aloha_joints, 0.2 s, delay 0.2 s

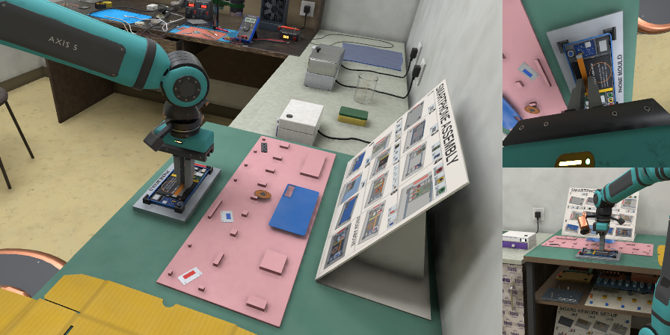R joints -36 -9 121 0 67 -55, 449 284 42, 0 1 -100, -100 -1 0, 8. Camera 749 -311 523, -21 81 -55, 95 31 9
[-0.630, -0.153, 2.117, 0.004, 1.169, -0.956, 0.07]

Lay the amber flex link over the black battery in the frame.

[-0.631, -0.153, 2.122, 0.002, 1.170, -0.956, 0.07]
